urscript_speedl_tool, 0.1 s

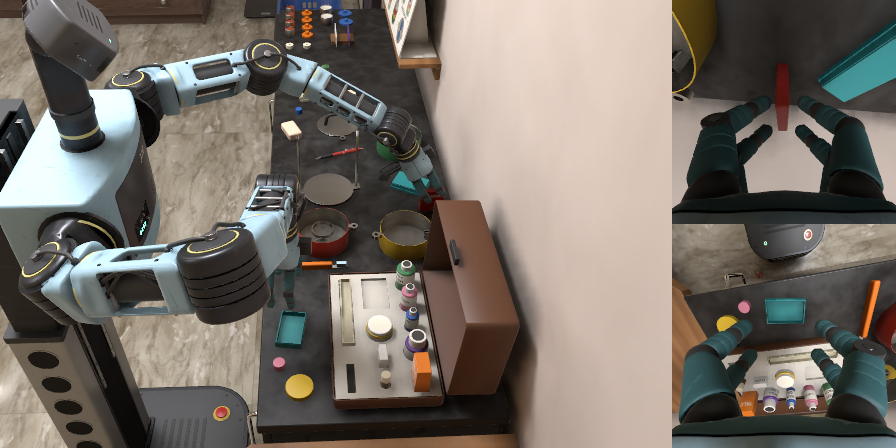R -94 870 780, 0 100 0, 10 0 99, 64, tips 19 -40 131, 19 40 131, -19 40 131, -19 -40 131. L 233 952 1164, 49 87 9, -18 -1 98, 26, tips 19 21 131, 19 -21 131, -19 -21 131, -19 21 131. Base. Camera 1013, 0 68 74, 100 0 0

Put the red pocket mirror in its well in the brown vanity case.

speedl(in_tool([0.000, 0.000, 0.000, 0.00, 0.00, 0.00]), a=5) # right
rq_move(108) # right
set_thumb([0.000, 0.000, 0.000]) # right
set_index([0.000, 0.000, 0.000]) # right
set_middle([0.000, 0.000, 0.000]) # right
set_ring([0.000, 0.000, 0.000]) # right
speedl(in_tool([-0.004, 0.002, 0.009, 0.00, 0.00, 0.00]), a=5) # left
rq_move(195) # left
set_thumb([0.000, 0.000, 0.000]) # left
set_index([0.000, 0.000, 0.000]) # left
set_middle([0.000, 0.000, 0.000]) # left
set_ring([0.000, 0.000, 0.000]) # left
set_base([0.000, 0.000, 0.00])
